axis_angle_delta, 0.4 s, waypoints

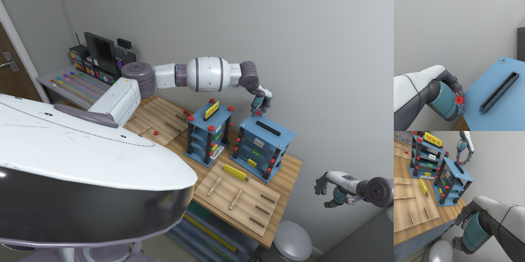R 732 -244 197, 1 0 -100, 67 74 1, 31, tips 22 32 153, 33 84 154, 9 83 154. L 899 193 267, 0 2 -100, -98 21 1, 19, tips 22 -38 153, 33 -76 154, 9 -78 154. Base. Camera 68 -180 890, 54 51 -67, 72 -69 5

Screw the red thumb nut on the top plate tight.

right position: 0.0 0.0 0.0; rotation: -0.11 -0.05 -0.99 0.7; gripper: 3.1; thumb: 0.0 0.0 0.0; index: 0.0 0.0 0.0; middle: 0.0 0.0 0.0
left position: 0.1 -0.1 0.1; rotation: -0.04 0.01 -1.00 33.8; gripper: 0.4; thumb: 0.0 -1.2 -0.3; index: -0.1 0.5 -0.1; middle: 0.0 0.6 -0.2
base: 0.0 0.0 0.0
